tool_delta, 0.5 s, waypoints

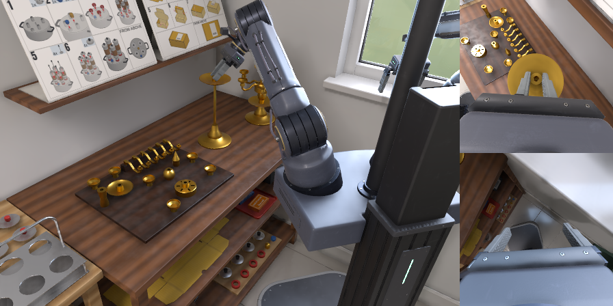R 592 495 1199, -2 97 26, 100 0 8, 110. L -40 516 1330, -63 76 -18, -28 0 96, 23. Base. Camera 799, 2 54 84, 100 -3 0

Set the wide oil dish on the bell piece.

R500500500 L417500597500500500477 B500500500
